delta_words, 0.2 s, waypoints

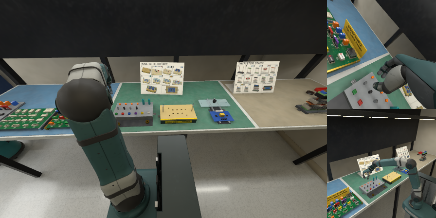R -363 433 607, 0 100 -1, -38 0 92, 24, tips 15 28 125, 21 66 126, 4 67 125. Base. Head -92 43. Camera 648, 0 68 73, 100 0 0

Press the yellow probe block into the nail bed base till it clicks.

R right 90 down 27 away 10 cw 9t500500500i500500500m500500500 B500500500
